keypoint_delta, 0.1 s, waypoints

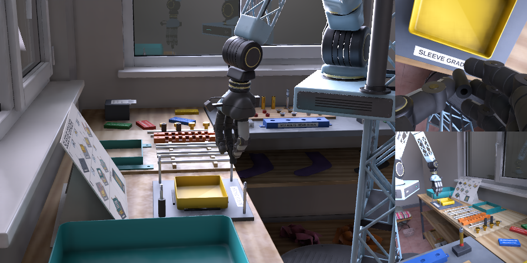R 107 469 1467, -5 99 11, -37 -12 92, 15, tips 0 -18 176, 30 12 176, 0 19 179, -30 11 176. Base. Camera 627, 0 28 96, 100 0 0

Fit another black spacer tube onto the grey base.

R516496409496498512508502486t500507497i500501500m500487495r500501500 B500500501
